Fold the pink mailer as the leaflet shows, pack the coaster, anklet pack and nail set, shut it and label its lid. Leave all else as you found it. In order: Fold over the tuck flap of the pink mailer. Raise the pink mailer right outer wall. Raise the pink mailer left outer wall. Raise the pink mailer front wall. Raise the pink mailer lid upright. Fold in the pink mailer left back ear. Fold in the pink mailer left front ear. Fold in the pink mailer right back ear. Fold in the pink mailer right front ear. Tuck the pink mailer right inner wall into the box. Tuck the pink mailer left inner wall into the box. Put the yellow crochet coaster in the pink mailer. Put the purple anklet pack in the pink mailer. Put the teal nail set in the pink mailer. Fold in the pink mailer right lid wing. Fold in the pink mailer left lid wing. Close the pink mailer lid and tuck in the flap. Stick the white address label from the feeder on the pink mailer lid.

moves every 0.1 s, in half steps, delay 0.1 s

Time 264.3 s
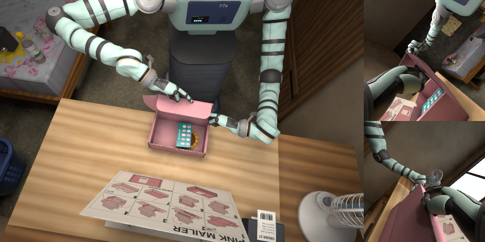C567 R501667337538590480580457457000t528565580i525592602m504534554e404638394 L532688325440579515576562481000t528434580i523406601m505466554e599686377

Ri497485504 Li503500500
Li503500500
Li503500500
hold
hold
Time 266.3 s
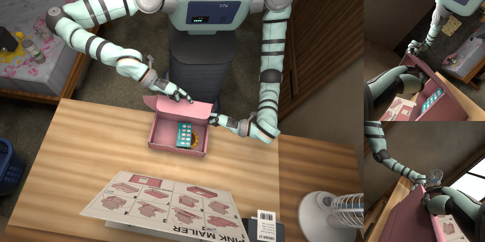C567 R501667337538590480580457457000t528565580i524593602m504534554e404638394 L532688325440579515576562481000t528434580i524410602m505466554e599686377

Ri498485504
Ri498484504
Li500499500
hold
hold
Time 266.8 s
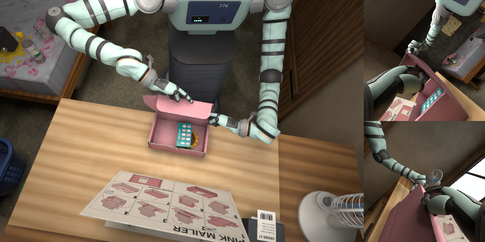C567 R501667337538590480580457457000t528565580i524592602m504534554e404638394 L532688325440579515576562481000t528434580i524410602m505466554e599686377

Ri498485503 Li501499500
Li501498500
Ri498486503
Li501496499
L500498500500498500500
L508496494500490500500i501496499
L519496485500478500500i501497499
L530496484500470500500i502497499
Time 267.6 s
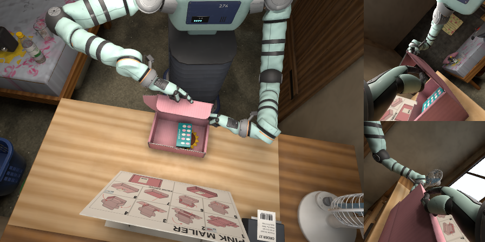C567 R501667337538590480580457457000t528565580i524592602m504534554e404638394 L533688324439579513577562484000t528434580i524407602m505466554e600687377

L540496486500466500500
L554498488499474498500i501498499e524518527
L564498490499484498500i500500499
Re503520495 L546498494500492500500i499501500
Re506544495 L517498499i499502501
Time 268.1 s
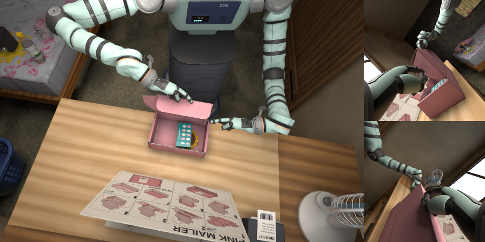C567 R501667337538590480580457457000t528565580i524592602m504534554e404638394 L545687319439579497579561503000t528434580i526404601m505466554e607691384

Re509558495 L503498500i499503501
R498504501e512556496 L506492501
R500490503e509526493 L527470502501498494500
R502476506e504494489 L548444505502494486500
R502466509e501482492 L549416510502492480500
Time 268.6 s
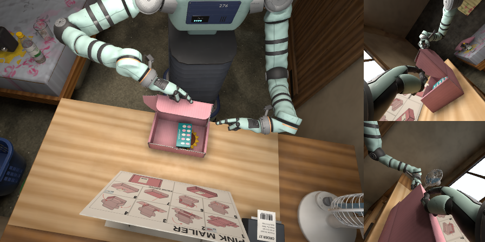C567 R501666337537591480580458457000t528565580i524589603m504534554e406649394 L550685319440580497580560505000t528434580i524408602m505466554e610690384

R491464515i500495501 L534396517503492478500
R454474529i501505499 L510392525503492478500
R420490541i501509498e461456595 L482404532502494480500
R408498548i501510498e468494607 L445436536501498489500e490464465
R406504549i501509498e481544605 L416468536e462494471
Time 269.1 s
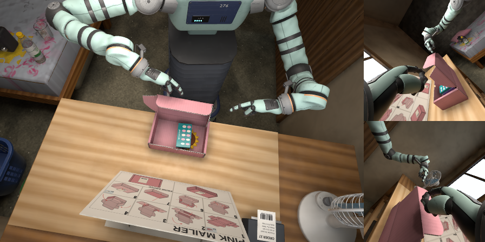C567 R490660344536591480580459457000t528565580i523585604m504534554e399640411 L555658325459591494590541512000t528434580i524408602m505466554e623673375

R403524549 L402488532500500500500e447508476
R403546549i500503499 L396496529e435508480
R422574539499504498500 L393506529e429514485
R446594525496508495500 L396512529e428514490
R467590513498508494500 L415514522e438514496
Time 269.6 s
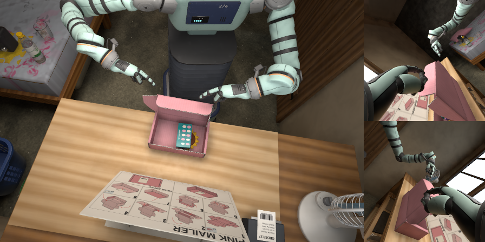C567 R467670354537590479579457456000t528565580i524592602m504534554e400659435 L529657332460592495591540512000t528434580i524408602m505466554e610674370

R482570504498508494500 L440508515
R493540501 L469504509
L491500505
hold
hold
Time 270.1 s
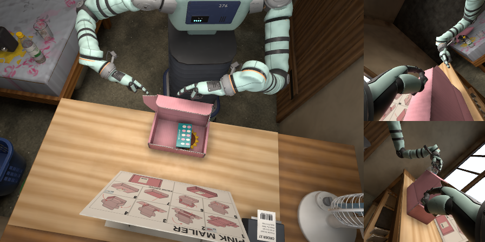C567 R462686356540588475575453453000t528565580i524592602m504534554e407671444 L515659336460591494591540512000t528434580i524408602m505466554e600676369

R504496489 L502514499
R508496478 L502530496
R510496474 L503532498
R508496478 L503524500
R506496488 L501518502
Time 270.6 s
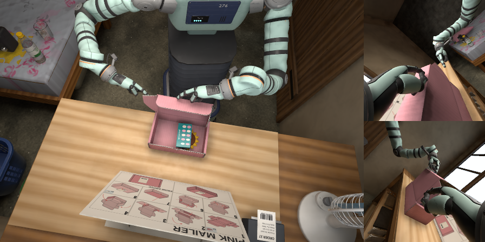C567 R463686351540588475575453453000t528565580i524592602m504534554e406671439 L515665335460591495591541512000t528434580i524408602m505466554e600679371

L501514502
L501510502
hold
hold
hold
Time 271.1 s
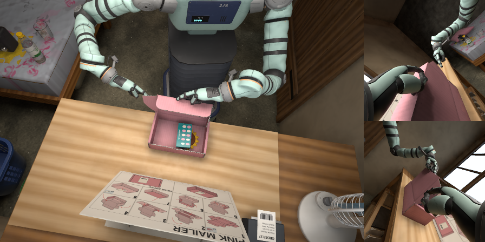C567 R464686350540588475575453453000t528565580i524592602m504534554e406671437 L515667335458591494590542512000t528434580i524403600m505466554e600681373

Li501505502
Li501506503
hold
L500506500i501507503
Li501509503
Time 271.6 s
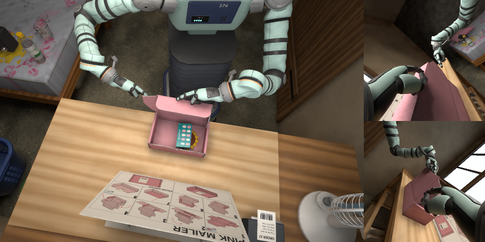C567 R464686350540588475575453453000t528565580i524592602m504534554e406671437 L515668335458591494590542512000t528434580i524403600m505466554e600682373

L500506503i501509504
Li501510504
R501496502 Li501511504
L500506500i501510504
Li500511504
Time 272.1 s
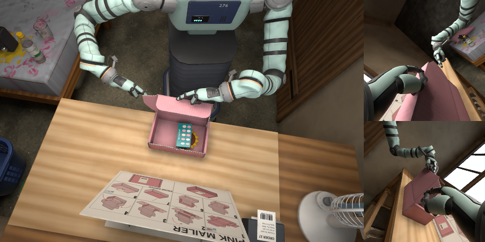C567 R464686350540588475575453453000t528565580i524592602m504534554e406671437 L515668335458591494590542512000t528434580i525404601m505466553e600682373

R500498497 Li499511504
R501498479498498497500
R501498463496494495500 Li499512504
R502500458494492492500
R505500458493490491500i500501499 Li499513504
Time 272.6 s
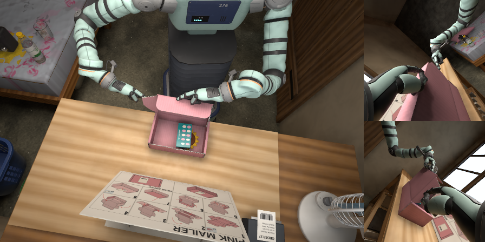C567 R464686344543587475575450457000t528565580i525591603m504534554e406672433 L515668335458590494590543512000t528434580i524405601m505466554e600682373

R512502460494490489500i498502499
R520502461496490488500 Li500514504
R527502466495490491500 Li500515504
R533500471497488492500i497503499
R538500480498488494500i497503499 Li500516504
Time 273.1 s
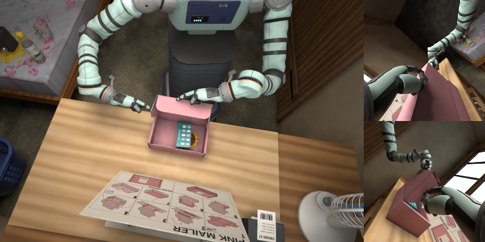C567 R470687333555580477574440469000t528565580i525591602m504534554e412680418 L515667335458590495590543513000t528434580i524406601m505466554e600682373

R543498489498484497500
R544498498499476498500i499504499
R541498503500470500500 Li499515504
R535498508501472502500i501503499
R524498511501476502500i501503498 Li498515504
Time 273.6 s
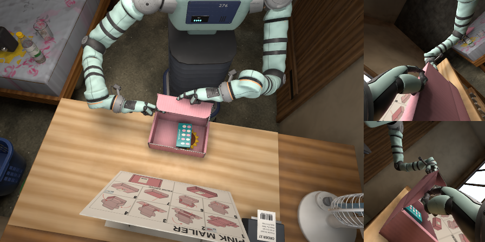C567 R480687333561579488577438485000t528565580i521593602m504534554e415681408 L515667335458590495590543512000t528434580i526407601m505466554e600682373

Ri502503498 Li497515504
R504496505i502501499
hold
Ri503500500 Li497515504
Li496516504
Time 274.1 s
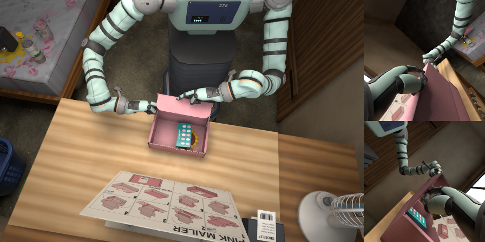C567 R482687334561579493578439491000t528565580i522594601m504534554e416680405 L515667335458590495590543512000t528434580i526407601m505466554e600682373

Ri504500500
Ri503499500
hold
Ri502498501
Ri502499501
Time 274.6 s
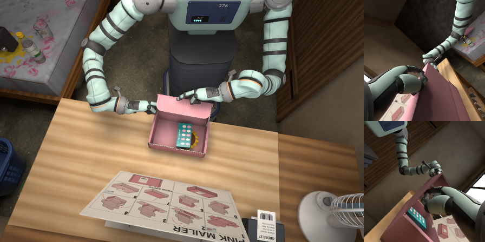C567 R482687334561579493578439490000t528565580i524594601m504534554e416680405 L515667335458590495590543512000t528434580i524407601m505466554e600682373

hold
Ri502498501
R503498500 Li498517505
hold
hold
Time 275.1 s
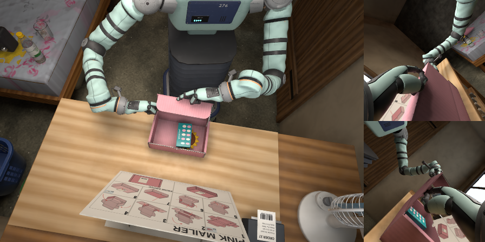C567 R482687334561579493578438490000t528565580i525593602m504534554e416680405 L515667335458590495590543512000t528434580i524407602m505466554e600682373

Ri501499500
Ri500499500 Li497516504
hold
Ri500499500
Li498516504
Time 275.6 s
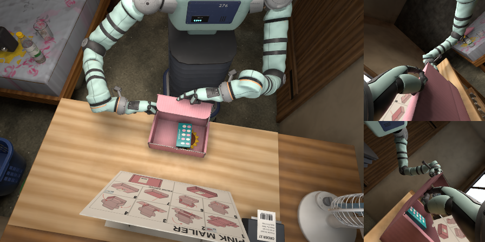C567 R482687334561579493578438490000t528565580i525592602m504534554e416680404 L515667335458590495590543512000t528434580i523407602m505466554e600682373

hold
hold
Ri500499501
Li499516504
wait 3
Ri501500500 Li498516503
hold
Ri501501499
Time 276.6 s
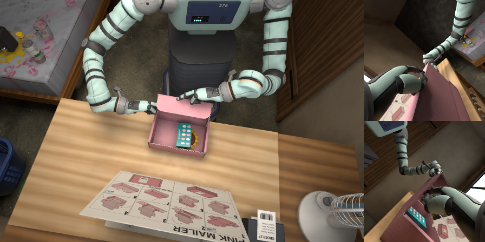C567 R482687334561579493578438491000t528565580i524592602m504534554e416680404 L515667335458590495590543512000t528434580i525408602m505466554e600682373

hold
hold
Li497516504
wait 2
R489496496498512501500
R477496490498526501500
R467496493499532498500
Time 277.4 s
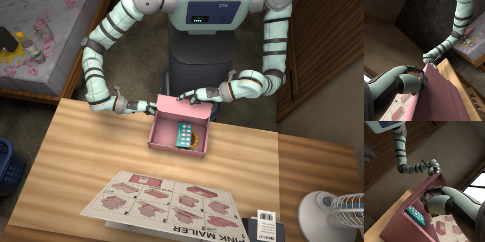C567 R480687333560579489578439486000t528565580i524592602m504534554e416680406 L515667335458590495590543512000t528434580i524408601m505466554e600682373

R457496501499532498500
R445496508500524500500 Li498517505
R438498509501516502500
R442500485505514509500i499500500
R457502455507514515500 Li499517504
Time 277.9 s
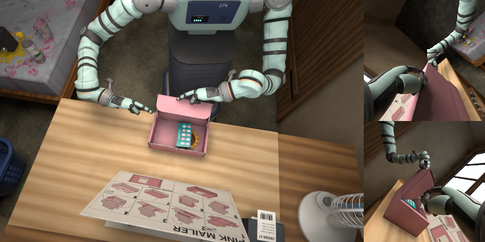C567 R464687331554581475573441466000t528565580i525592602m504534554e411679418 L515667335458590495590543512000t528434580i523408602m505466554e600682373

R483504421509516518500
R509508396509514518500 Li499516504
R538510393506502513500 Li499516504
R558512405502492509500
R563520432499488506500 L503508500
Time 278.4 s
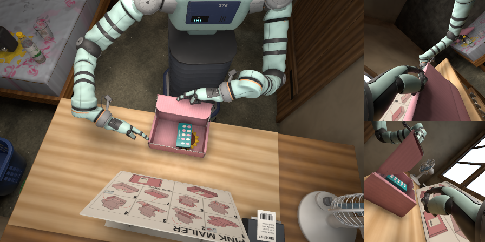C567 R466691309543588478577452459000t528565580i524592602m504534554e414674399 L515667335458590495590543512000t528434580i524408602m505466554e600682373

R558528457498488501500
R550536476498488501500
R546540487498488501500 Li498516503
R539532497498492501500
R531524506498496501500
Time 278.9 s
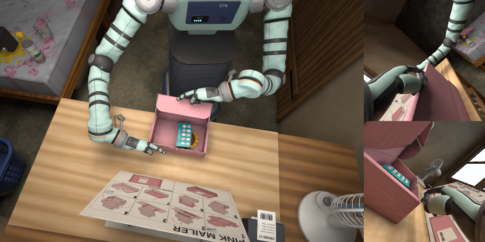C567 R480701299544588483582453469000t528565580i524592602m504534554e428678383 L515667335458590495590543512000t528434580i524408602m505466554e600682373

R523512513
R514504514 Li498516504
R509502511t500500499 Li498517504
R505498506500500500500
R504498505
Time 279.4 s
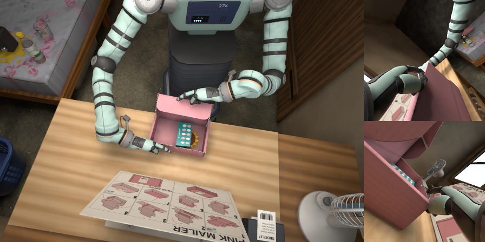C567 R483703301544588484583453469000t527566579i524592602m504534554e429680384 L515667335458590495590543512000t528434580i524408602m505466554e600682373

hold
Rt501500500
L503504500
Rt501500501 L503500500
L504494502i498516504
L505488503
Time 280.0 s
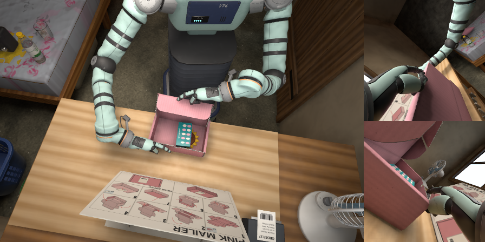C567 R483703301544588484583453470000t528566579i524592602m504534554e429680384 L514667335458591495590542512000t528434580i524411603m505466554e600681373

L505480503i498512503e495488491
L506474508
L505472519i499504501
L508474532500498500500i501492498
L509486557499492506500i502487497
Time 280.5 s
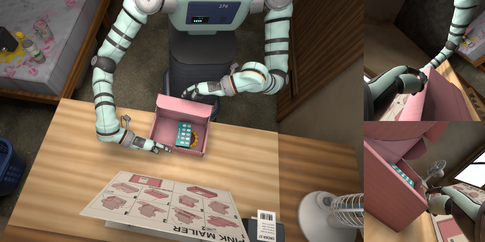C567 R483703301544588484583453469000t528566580i524592602m504534554e429680384 L516661339459591494590541513000t528434580i522421606m505466554e601678371

L510500577503484513500i502487496e515548542
L505514565503472523500e498576568
L497522541505462532500e483590591
Rt499500500 L493526526505456535500i500498500e489578596
L490526523505454535500i500499500e501562594
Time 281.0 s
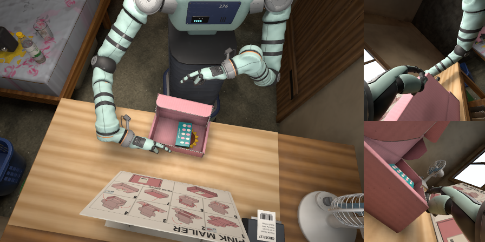C567 R483703302544588484583453469000t528566580i524592602m504534554e429680384 L516664352445582484574557535000t528434580i524409602m505466554e601693385

L492526525505454535500e499556598
L492526525503454536500e489550606
L490526523503454536500e480544610
L490526523503456533500e470534611
L492520519500466526500e464522600
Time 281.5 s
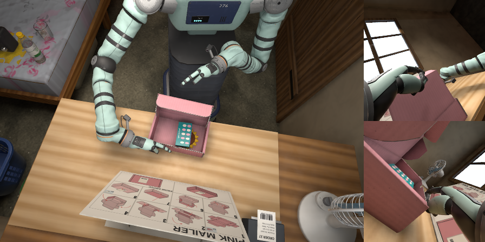C567 R483703302544588484583453469000t527566580i524592602m504534554e429680384 L512672357432560458526573564000t528434580i524408602m505466554e596710419

L496512514499476518500e462512581
L498506507500486510500
hold
L503498500
hold
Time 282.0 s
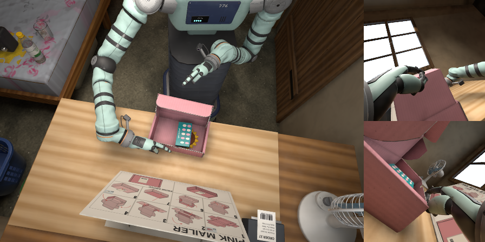C567 R483703302544588484583453469000t527566580i524592602m504534554e429680384 L511673359432554450512574566000t528434580i524408602m505466554e591711431

hold
Lt500506506i499500500m500501503
Lt497523519i497501501m500500520
Lt492552527i495502502m499478545
Lt488565519i495503502m499450547
Lt488553508m499450532
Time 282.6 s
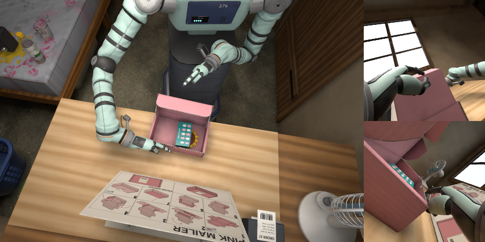C567 R483703302544588484583453469000t527566580i524592602m504534554e429680384 L511673359433554450512574566017t524464603i521408603m504462586e591711431

Lt491535497m500465510
Lm500481500
hold
hold
R501498502500490500500
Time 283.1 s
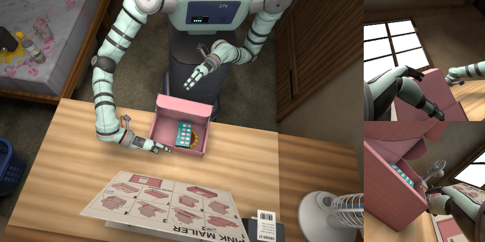C567 R483703302544588484583453469000t527566580i524592602m504534554e429680384 L511673359433555450512574566081t513509604i518411604m504413606e591711431

R500498500500482500500 L502500499
R498500501500478500500 L501512482500504500500
R498500501500476500500 L497522464500506500500
R500500500500478500500 L498522456502506499500
R500498500500482503500 L496516457502506499500
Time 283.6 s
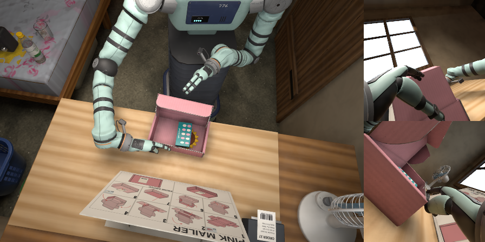C567 R483704302547588492587452485000t527566580i524592602m504534554e433677377 L510677353431555452514574566081t513511603i518411604m504411605e594711424

R501498502500490503500 L496508463
L495502468
L495500471
R500496503500500500500 L495504471
R501496502 L495510471
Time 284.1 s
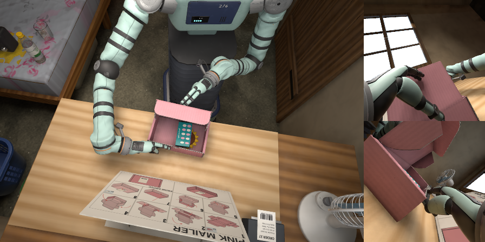C567 R483704302546588495588453491000t527566580i524592602m504534554e434676375 L509679344430555454516574566081t513511603i518411604m504411605e595709417

L495514471
L494518474m499500500
L496520475
L495522478
L497524480m498502501
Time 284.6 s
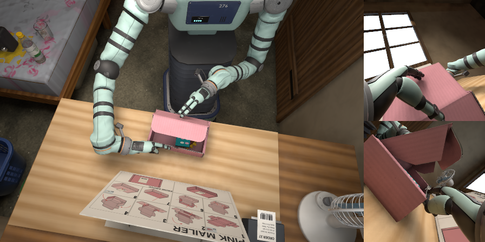C567 R483704302547588495588453491000t527566580i524592602m504534554e434676375 L507684336430555454515574565081t513511603i518411604m504409605e594708412

L499524483504500499500
L499524486507500499500
L499514493506500498500m498504501
Lm498505501
L501500502m498506501
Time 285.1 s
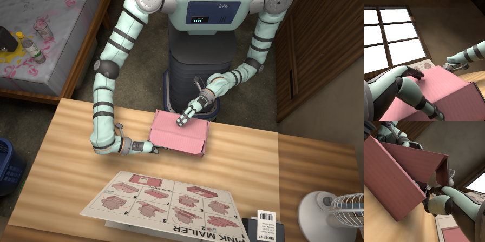C567 R483704302547588495588453491000t527566580i524592602m504534554e434676375 L506690331431557456516572567081t513511603i518411604m504407605e594708410

hold
Lm498507501
hold
Lm498507501
L501498502
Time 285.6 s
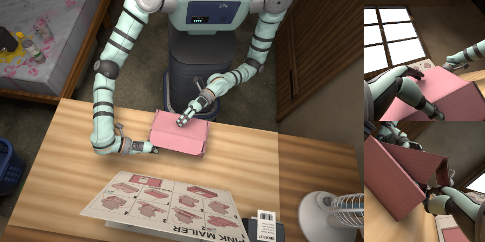C567 R483704302547588495588453491000t527566580i524592602m504534554e434676375 L506690331431557456516572567081t513511603i518411604m503409605e594708410

Lm499507501
R501496502
R490496490500504500500
R479494476500508500500
R475486469500510500500
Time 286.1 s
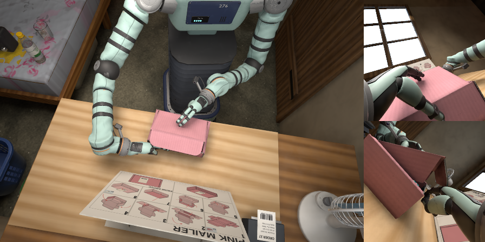C567 R481704300547588494587453489000t527566580i524592602m504534554e434675375 L506690331431557456516572567081t513511603i518411604m503412605e594708410

R479476468498510501500
R497450474498504501500 Lm500504501
R516422482500498500500 Lm500503501
R532424495500492500500
R542442510498486501500
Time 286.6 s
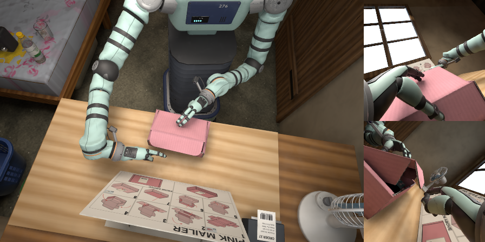C567 R481690292547588493587453487000t527566580i524592602m504534554e436667368 L506690331431557456516572568081t513511603i518411604m503412606e594708410

R541458519500486500500 Lm500502500
R536470520500488500500
R524482514500492500500
Lm500501500
hold
